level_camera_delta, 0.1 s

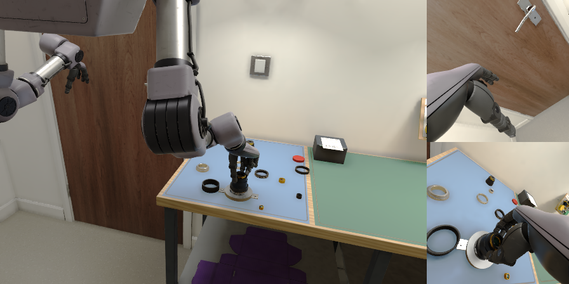R 109 474 827, 6 100 -3, 57 -1 82, 40, tips 15 16 124, 23 71 125, 5 71 125, -12 43 56, -28 40 50. L -545 292 1187, -25 94 24, -23 18 -96, 96, tips 15 12 123, 26 -105 124, 5 -106 125, -16 -106 122, -40 -102 103. Base. Camera 544, 2 40 92, 100 -5 0

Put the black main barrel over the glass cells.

R501501500500532500485t501517497i499492498m500491497r500500500l500500500 L500500500 B500500500
